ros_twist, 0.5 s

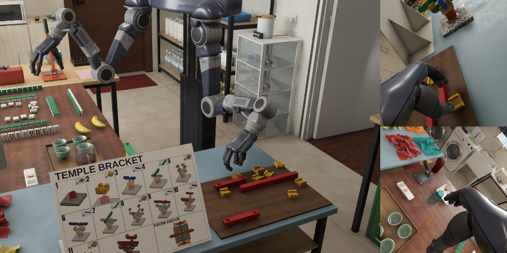R 520 -280 319, 0 0 -100, 100 0 0, 96, tips 15 -12 123, 21 106 124, 4 106 125, -13 107 122, -28 104 102. L 260 520 74, 1 -1 -100, -98 18 -1, 38, tips 15 -20 124, 24 -73 125, 6 -74 125, -10 -40 66, -21 -40 59. Base. Camera 1340 1281 837, -67 -61 -42, -68 73 1

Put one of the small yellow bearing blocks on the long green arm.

right_twist: {linear: {x: 0.000, y: 0.000, z: 0.000}, angular: {x: 0.00, y: 0.00, z: 0.00}}
right_gripper: {position: 0.096}
right_thumb: {thumb_x: 0.000, thumb_y: 0.000, thumb_z: 0.000}
right_index: {index_x: 0.000, index_y: 0.000, index_z: 0.000}
right_middle: {middle_x: 0.000, middle_y: 0.000, middle_z: 0.000}
right_ring: {ring_x: 0.000, ring_y: 0.000, ring_z: 0.000}
right_little: {little_x: 0.000, little_y: 0.000, little_z: 0.000}
left_twist: {linear: {x: -0.015, y: 0.008, z: -0.028}, angular: {x: 0.00, y: 0.01, z: 0.01}}
left_gripper: {position: 0.039}
left_thumb: {thumb_x: 0.000, thumb_y: 0.000, thumb_z: 0.000}
left_index: {index_x: 0.000, index_y: 0.000, index_z: 0.000}
left_middle: {middle_x: 0.000, middle_y: 0.000, middle_z: 0.000}
left_ring: {ring_x: 0.000, ring_y: 0.000, ring_z: 0.000}
left_little: {little_x: 0.000, little_y: 0.000, little_z: 0.000}
cmd_vel: {linear: {x: 0.000, y: 0.000}, angular: {z: 0.000}}
